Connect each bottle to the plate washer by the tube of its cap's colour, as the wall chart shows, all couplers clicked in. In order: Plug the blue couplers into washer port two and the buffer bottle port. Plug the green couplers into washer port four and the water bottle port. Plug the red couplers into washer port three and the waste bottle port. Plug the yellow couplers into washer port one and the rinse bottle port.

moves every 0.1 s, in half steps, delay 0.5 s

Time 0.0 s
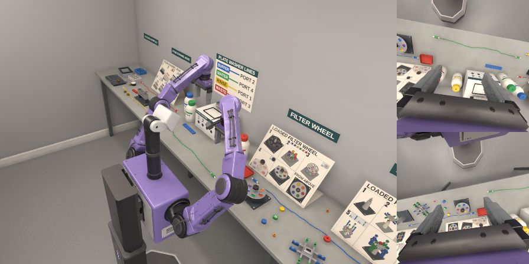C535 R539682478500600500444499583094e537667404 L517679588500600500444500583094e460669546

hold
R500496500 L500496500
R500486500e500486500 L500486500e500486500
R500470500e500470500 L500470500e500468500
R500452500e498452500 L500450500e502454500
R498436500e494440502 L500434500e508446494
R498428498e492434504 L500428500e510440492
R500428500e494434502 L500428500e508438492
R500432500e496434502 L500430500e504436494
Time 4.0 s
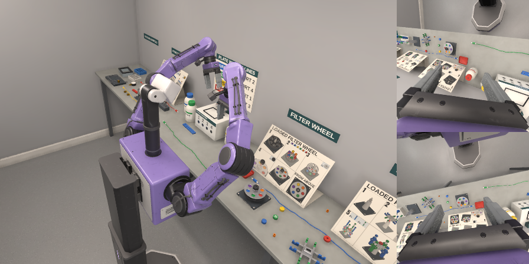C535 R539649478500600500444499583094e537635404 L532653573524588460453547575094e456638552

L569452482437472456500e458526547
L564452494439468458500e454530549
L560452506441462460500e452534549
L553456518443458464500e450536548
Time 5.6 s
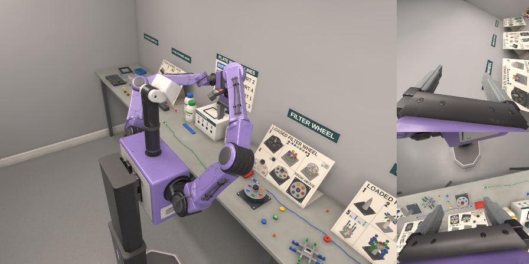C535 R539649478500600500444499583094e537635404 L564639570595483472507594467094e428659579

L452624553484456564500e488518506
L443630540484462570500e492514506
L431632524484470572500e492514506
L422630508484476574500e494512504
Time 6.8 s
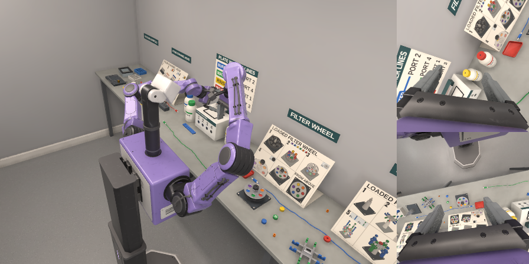C535 R539649478500600500444499583094e537635404 L539686585573563526460570441094e418670583

L431532454478516551500e518488499
L439522456479514545500e518490499
L447516458481514537500
L455510463483512531500
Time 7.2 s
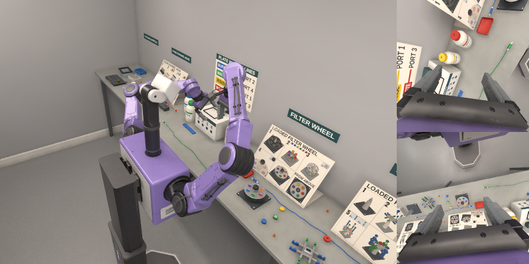C535 R539649478500600500444499583094e537635404 L527697580549585518439548438094e420670583

L463506469485510526500
L471502477487508520500
L479500483490504514500
hold
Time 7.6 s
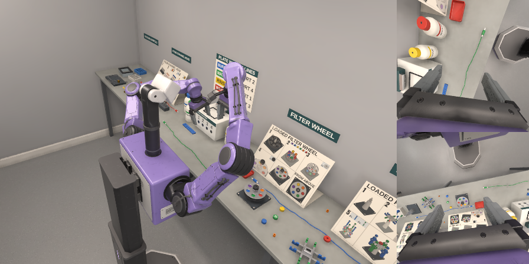C535 R539649478500600500444499583094e537635404 L515704572521598503422519440094e422668583

L494500494
hold
hold
hold
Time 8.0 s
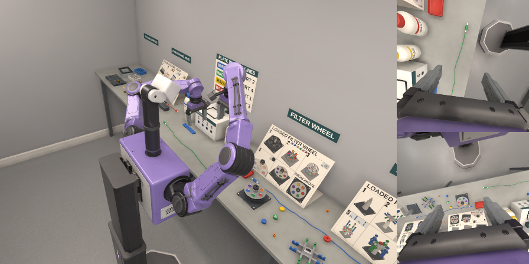C535 R539649478500600500444499583094e537635404 L510705568509600496418505443094e423667583

hold
R498500500
R494502502500500504500
R486504504502498508500
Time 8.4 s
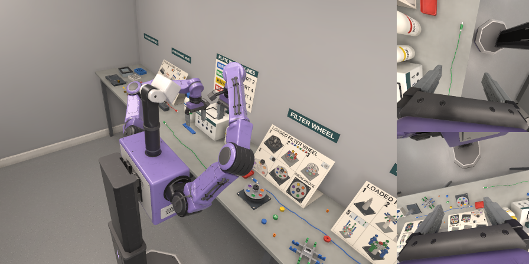C535 R539649478500600500444499583094e537635404 L508705566505600493417500444094e424667582

R478506507504498512500
R468508511505498518500e504504496
R460508515507496524500e504504494
R449508518509496530500e504504494
R441508522513496534500e508506494
R433506526515496538500e510508492
R429502532519496543500e512510492
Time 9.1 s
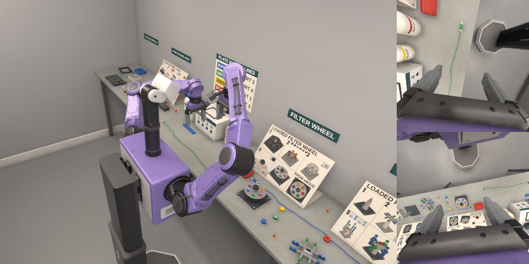C535 R538650478497600501443497582094e537635404 L508705566505600493417500444094e424667582

R423494536520496549500e514510492
R421488541524498551500e516510493
R418478547528500555500e516512491
R420470553532502557500e516514491
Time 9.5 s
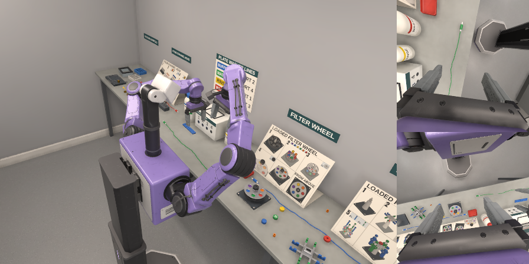C535 R530651481480598506443484581094e538636403 L508705566505600493417500444094e424667582

R424460560536506559500e516514491
R432450566540510559500e518516489
R442442572542514559500e520516489
R456434577544520559500e520518487
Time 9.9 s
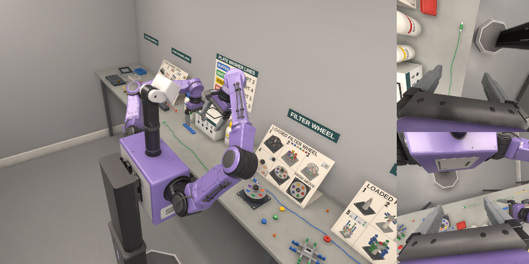C535 R519651486460590514447464577094e540637403 L508705566505600493417500444094e424667582

R473430579546526557500
R493426582548534556500
R513426582546540554500
R535430583544548549500
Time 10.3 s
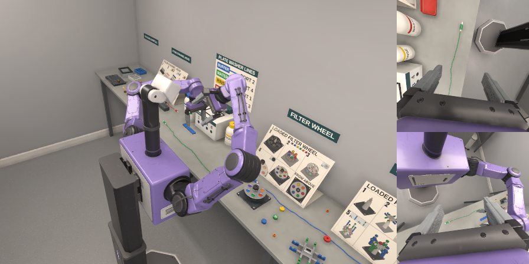C535 R507646495436571530464438569094e542639401 L508705566505600493417500444094e424667582

R557438582543556545500
R580448579539562541500
R600462571533568539500
R620480564525574535500
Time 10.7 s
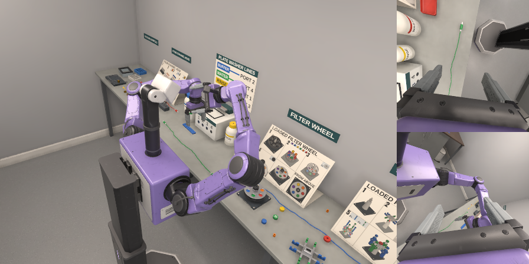C535 R502635507424539551493416554094e545641400 L508705566505600493417500444094e424667582

R638498552519580531500
R657514539511584528500
R681524522503588530500e515524480
R706538503493592532500e515524480
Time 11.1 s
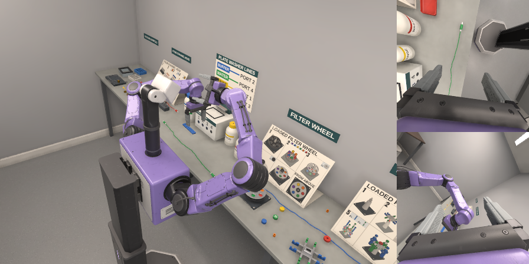C535 R510624521438503579530409528094e549646397 L508705566505600493417500444094e424667582

R727560481481594535500e519528481
R731590459467592539500e521532481
R718618437453584545500e521534481
R689648420440572548500e519536481
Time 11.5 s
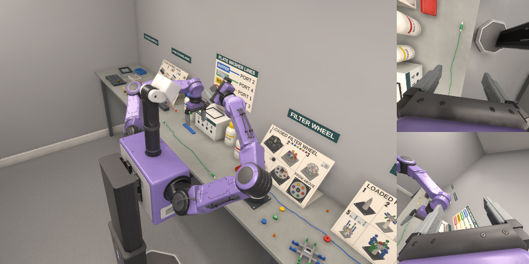C535 R531624529475487596551414501094e552649394 L508705566505600493417500444094e424667582

R649668407430558552500e517534483
R605680397422542554500e515532482
R561682392418528553500e513530484
R526674389418512551500e510528486
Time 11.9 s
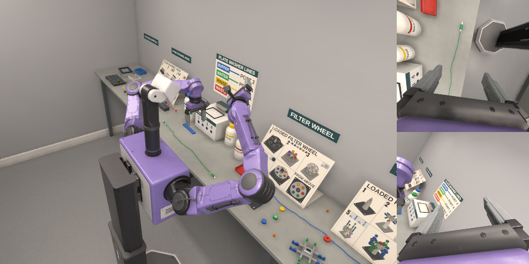C535 R565633527525496597562424481094e555654391 L508705566505600493417500444094e424667583

R498662388418500547500e508524488
R480646389421488541500e506520488
R467628391423478536500e506516492
R463610397429472530500e504512492
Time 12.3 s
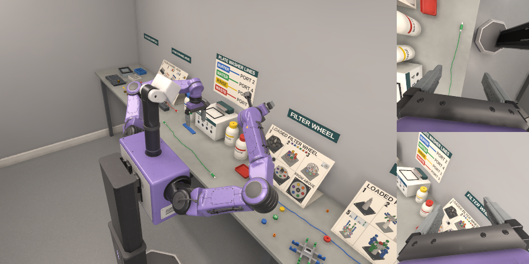C535 R588657513548537579575436484094e558660388 L508705566505600493417500444094e424667583

R461592405437468526500e504512494
R461576413445468524500e502508496
R463564421451468522500e502508496
R464550429459470523500e502506498
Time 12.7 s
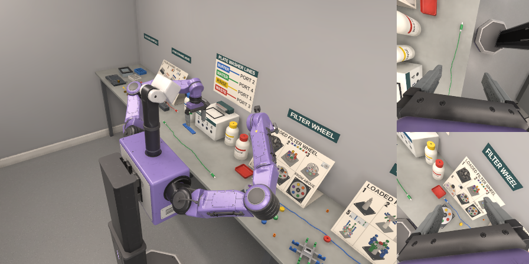C535 R588682496535576555589454507094e559664386 L508705566505600493417500444094e424667582

R466540439465472521500
R470530449471476519500
R473522457477480517500
R477516467484486513500
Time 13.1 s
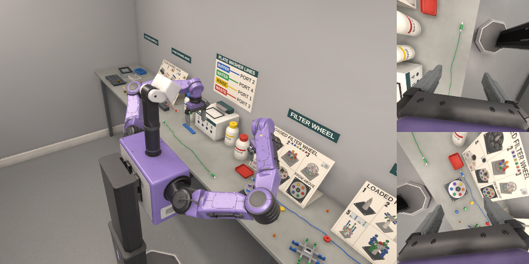C535 R582697481516594530590474534094e559666385 L508705566505600493417500444094e424667582

R483510477488490512500
R488506486
R494504492496496504500
hold
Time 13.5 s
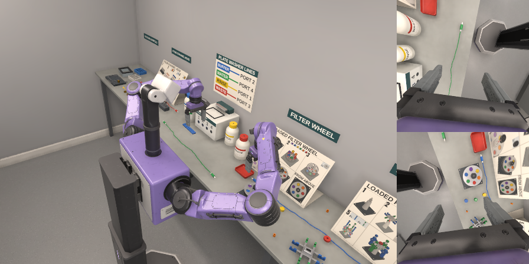C535 R577703472502599514586491550094e559666384 L508705566505600493417500444094e424667582

hold
hold
B501500499
B508500497
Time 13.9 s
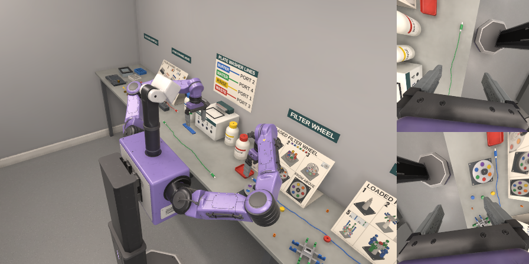C535 R575705468495600508583499555094e559666384 L508705566505600493417500444094e424667582

B520500492
L504502502500502502500 B533500486
L510504506 B545499481
B555499477
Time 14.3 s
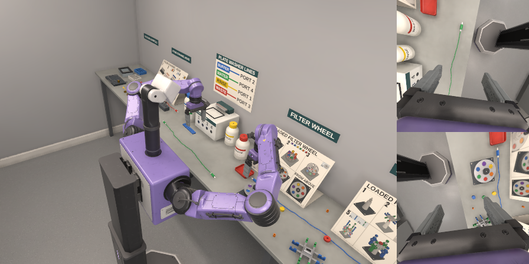C535 R574705468495600507583500556094e559666384 L508705566505600493417500444094e424667583

L508502502 B562499475
B566498474
B568498472
B568498473
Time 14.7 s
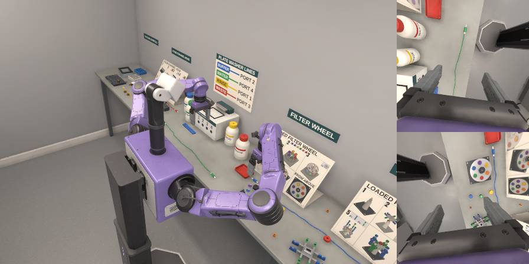C535 R581704470496600508584499554094e564666386 L517704570505600493416501446094e432667587

R502500498 B565499476
B559499477
B550499479
B540499483
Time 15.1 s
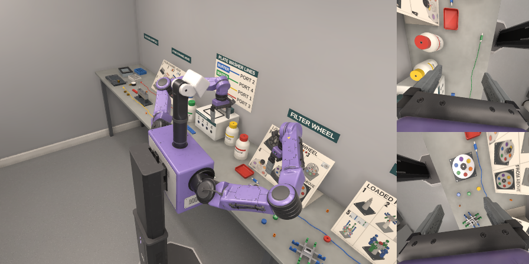C535 R604705474496600508588500547094e579666391 L548705578504600492412500453094e462666601

B528499489
R492496498 B515500495
hold
hold
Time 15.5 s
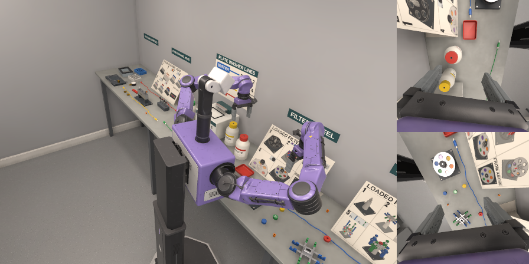C535 R630705477496600508591500541094e599666396 L582705586503600492408499460094e501666616

hold
hold
hold
hold
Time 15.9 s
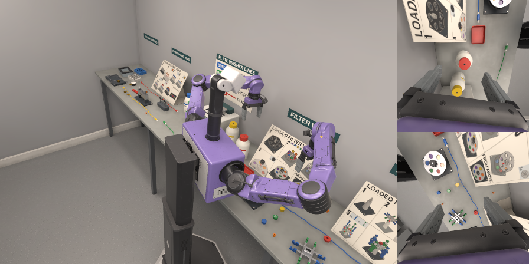C535 R637705477496600508592500539094e605666398 L591705587503600492408499462094e511666619

hold
hold
hold
hold
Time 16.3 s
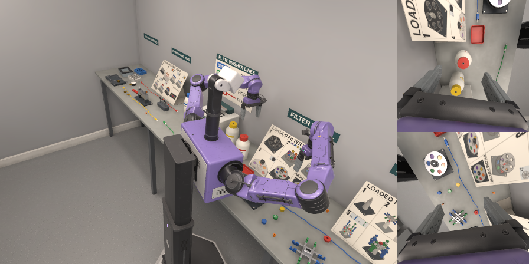C535 R636705477497600508592500539094e604666398 L590705587503600492408500462094e511666619

hold
R517506481496498498462 L507506482504498502462
R533510457492496496500 L513512462508496504500
R556516428488494494500 L522518437512492506500
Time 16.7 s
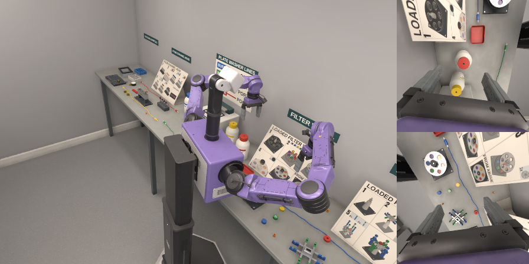C535 R636705477497600508592500539094e604666398 L590705587503600492408500462094e511666619

R575522406486492492500 L531524417516490509500
R590526391484490489500 L537528403520488511500
R598528383480488489500 L539532395522488513500
R600528379478488489500 L539532393522488513500
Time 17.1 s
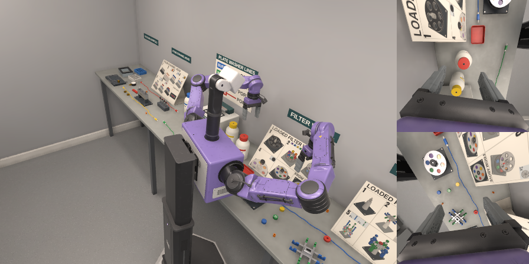C535 R638705475498600507592500539061e604666397 L591706585502600493408500461056e513665618

R600528377478488489500 L537532391520486513500
R600528377478488487500 L537534391520486511500
R602530375478488487500 L537532391520486511500
R602530375478488487500 L539534391522488511500
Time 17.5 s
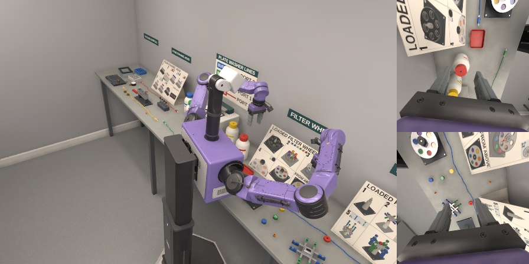C535 R648708463501600501590499543056e602668394 L595709574498600502410499456056e521661615

R602528375478490487500 L539536393522488511500
R602528377478490487500 L537546397520488511500
R600532379478488487500 L533558403518488511500
R596548383478488487500 L529576415516490509500
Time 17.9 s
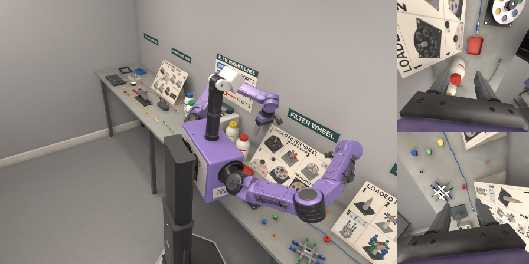C535 R663713444507599490587499549056e601669391 L601714557490599513414498450056e538656604

R589564393480488487500 L524592431514492508500
R575592410484492489500 L518606451510494504500
R558616432488494492500 L513616468506496502500
R537636457492496494500 L507620482
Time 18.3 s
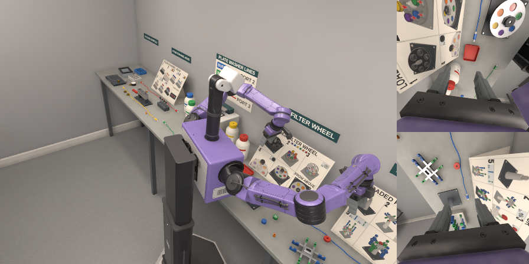C535 R681718423514597479584499555056e601671391 L608721539482595524418499443056e557655583

R521644479 L502622492
R508638492e516548501 L500612498
R502624500e516544503 L498600500
R500602502 L498582500
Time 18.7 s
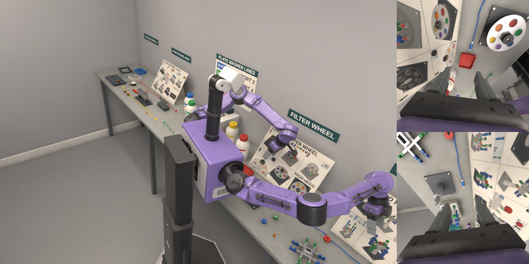C535 R693730407520594472581500559056e604676391 L611736529478593530420500440056e568663572

R500580502 L500564500500500500500
R498552500 L500542500
hold
hold
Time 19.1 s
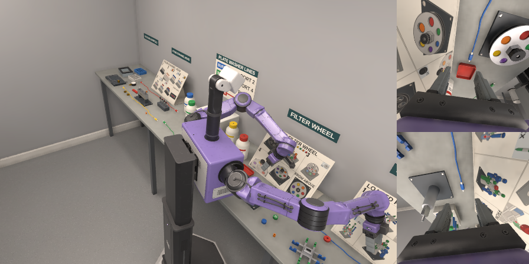C535 R696752405522593470580500560056e607683392 L611754528477593530420500440056e572673572

hold
hold
hold
hold
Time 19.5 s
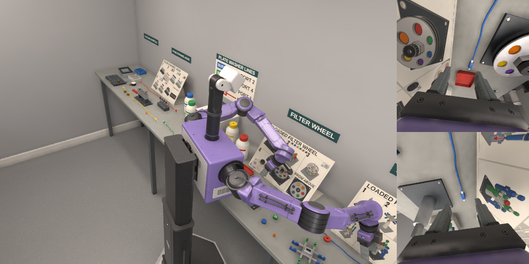C535 R696762405522593470580500560056e608686392 L611762528477593530420500440056e574677571

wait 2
R506510494500500500478 L486508504500500500471
R512524486 L472520507
R519542475 L454536511
R525554467 L446546512
R525560467 L448556510
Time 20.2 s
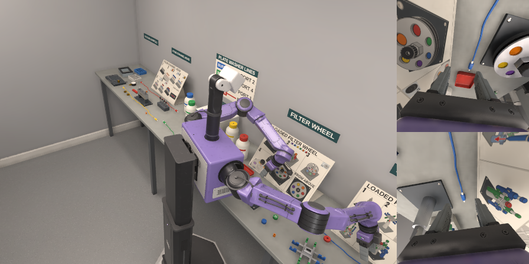C535 R695762405523593470580500560056e608686392 L611762528477593530420500440056e574678571

R523560471500498500500 L458560507
R515554480 L474558505
R508546486 L486552504
R504536494 L494542502
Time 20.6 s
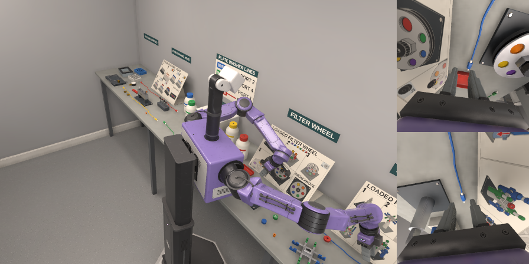C535 R697765403522593470580500560034e609687393 L608765529477593530420500440027e574679573

R502528498 L498532500
R500522500 L498526500
R500516500 L500518500
R498512500 L500512500
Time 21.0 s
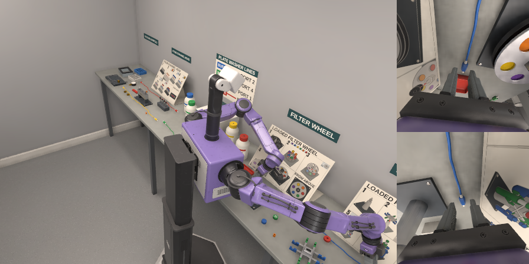C535 R701775398522593470580500560034e613692397 L601774530477593530420500440027e574684576

L500506500
hold
hold
hold
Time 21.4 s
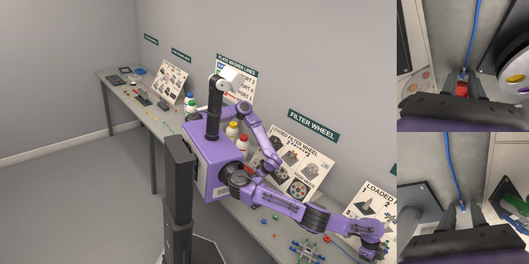C535 R701780397522593470580500560034e614694399 L600780531477593530420500440027e575687576

hold
hold
hold
hold
R500504500500500502466 L500506500500500500473
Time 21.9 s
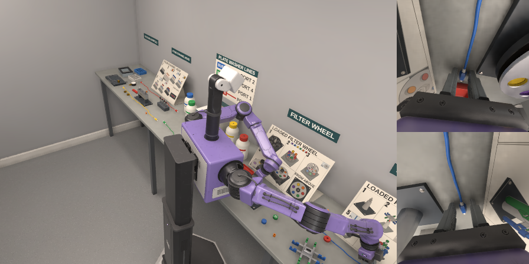C535 R701780397523593470580500560034e614694399 L600780531477593530420500440027e575687576

hold
R504504502500500500500
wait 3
R502488502 L504488502
R502470502 L508468502
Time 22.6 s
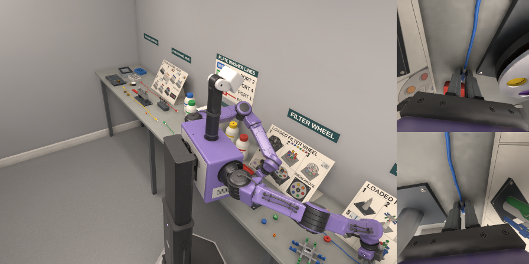C535 R700780397522593470580501560014e614694399 L600780530477593530420500440014e575687576

R500442502 L514436504
R496420502 L514408502
R494398504 L516384501
R492384508 L518366495
R490376512500498500500 L520358489500498500500
R488374514 L521352483
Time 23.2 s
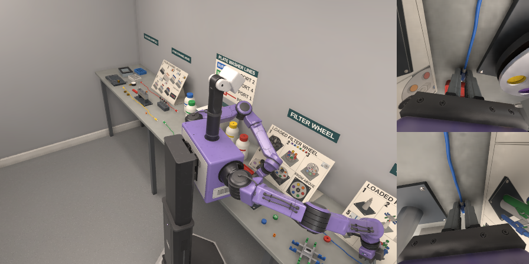C535 R701777398522593470580500560014e613692398 L601777531477593530420500440014e574685576

R485372518 L519352479
R483372519 L519352479500500500500
R483374521 L519352481
R483374523 L517352485496500498500
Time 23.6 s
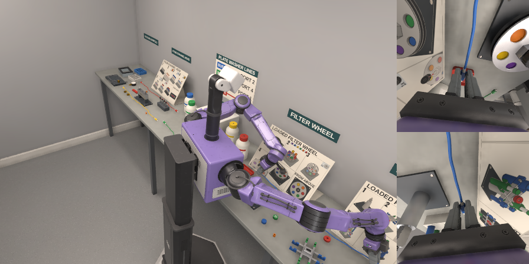C535 R700761399523593470580500561014e610686394 L604758530477593530420500440014e571674577

R481374525500500502500e486464502 L514354498492498492500
R475376529500498502500e488462504 L508358514484496485500
R467380541500494504500 L499374538477494477500
R460386551502490504500 L492394560471492471500
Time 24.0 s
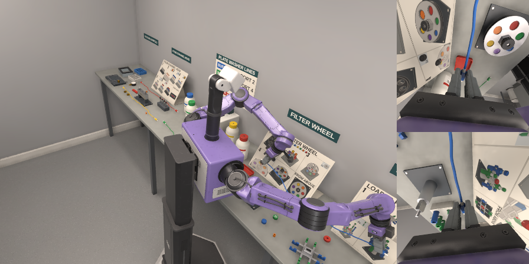C535 R698741401523593471579500561014e606680392 L607735527478593530421500439014e567662573

R452396563502486506500 L486422576467492467500
R444406570504482508500 L481446585465492465500
R437420580504478510500 L479464587465492463500
R431432586506474512500 L477474587465490463500
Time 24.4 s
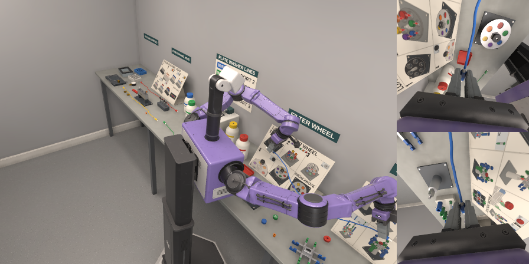C535 R695722406523593471578500562014e604674392 L609713528483596523422501438014e560653575

R425446592508472512500 L475480589465490463500
R421458596508470512500 L475480589465490465500
R419466599510468514500 L475480591463492465500
R419472601510466514500 L477480591463492465500
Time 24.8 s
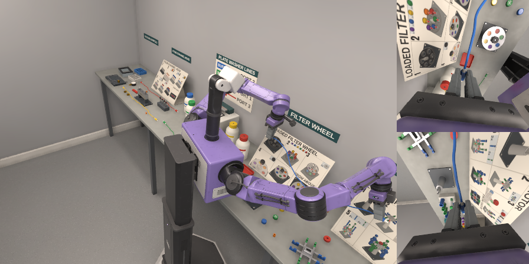C535 R687707416522594474573502569014e601667392 L607702540500600505425503434014e546653595

R417474603510466514500 L477478591463492463500
R417476603508466514500 L477478591465490463500
R417476601508466514500 L475478591465490463500
R417476601508466514500 L475476591465490465500
